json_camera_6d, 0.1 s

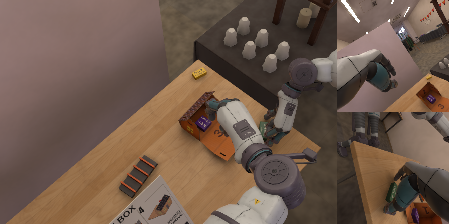R 358 67 1285, -35 41 84, -18 85 -49, 64, tips 21 0 153, 22 115 155, 9 54 92. L 131 22 870, -20 2 98, 44 90 8, 16, tips 21 -40 154, 30 -76 154, 6 -76 155. Base. Camera 1192, -8 -50 -86
{"right": {"position": [0.358, 0.067, 1.285], "rotation": [0.921, 0.319, 0.223, -0.176, 0.852, -0.492], "gripper": 0.064, "thumb": [0.021, 0.000, 0.153], "index": [0.022, 0.115, 0.155], "middle": [0.009, 0.054, 0.092]}, "left": {"position": [0.131, 0.022, 0.870], "rotation": [0.876, -0.444, 0.188, 0.438, 0.896, 0.076], "gripper": 0.016, "thumb": [0.021, -0.040, 0.154], "index": [0.030, -0.076, 0.154], "middle": [0.006, -0.076, 0.155]}, "base": [0.000, 0.000, 0.000]}

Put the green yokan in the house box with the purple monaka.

{"right": {"position": [0.358, 0.067, 1.286], "rotation": [0.921, 0.319, 0.223, -0.176, 0.852, -0.492], "gripper": 0.060, "thumb": [0.021, 0.005, 0.153], "index": [0.022, 0.113, 0.155], "middle": [0.009, 0.054, 0.092]}, "left": {"position": [0.131, 0.022, 0.870], "rotation": [0.876, -0.444, 0.188, 0.438, 0.896, 0.075], "gripper": 0.016, "thumb": [0.021, -0.040, 0.154], "index": [0.030, -0.077, 0.155], "middle": [0.006, -0.076, 0.155]}, "base": [0.000, 0.000, 0.000]}
